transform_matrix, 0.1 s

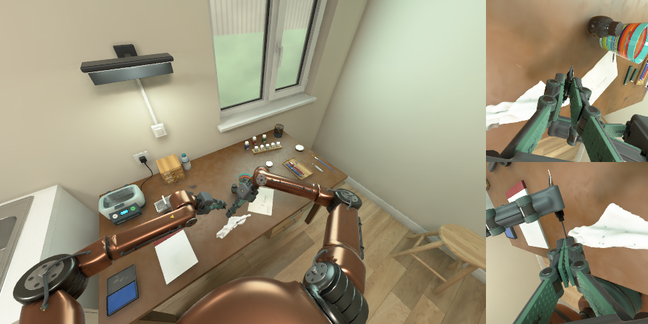R 518 -204 854, -2 72 -69, 1 -69 -72, 0. L 584 -192 856, 7 -64 -76, -1 -77 64, 10. Camera 135 -44 1626, 61 -38 -70, -53 -85 0
right matrix: 1.000 0.006 -0.022 0.518 0.020 -0.693 0.721 -0.204 -0.011 -0.721 -0.693 0.854; gripper: 0.000
left matrix: 0.997 -0.011 0.070 0.584 0.037 -0.766 -0.641 -0.192 0.061 0.642 -0.764 0.856; gripper: 0.010

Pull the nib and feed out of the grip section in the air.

right matrix: 1.000 0.012 -0.001 0.527 0.009 -0.693 0.721 -0.204 0.008 -0.721 -0.693 0.858
left matrix: 0.999 -0.012 0.053 0.575 0.024 -0.767 -0.642 -0.194 0.049 0.642 -0.765 0.854; gripper: 0.000
